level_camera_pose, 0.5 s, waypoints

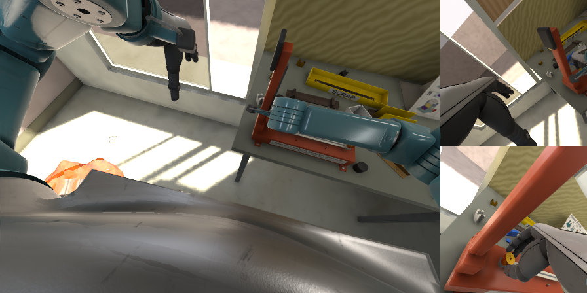R 210 476 315, 6 100 7, 66 -9 75, 21, tips 8 26 124, 25 63 126, 6 62 124. L -77 252 292, 0 100 0, -24 0 -97, 96, tips 15 12 123, 21 -106 124, 4 -106 125. Base. Camera 1359, 0 90 43, 100 0 0
R553619329506600507566491575021t500500500i500500500m500500500 L481563323500600500476500403096t500500500i500500500m500500500 B500500500

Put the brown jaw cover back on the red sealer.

R553619329506600507566491575038t506494501i500510500m500510501
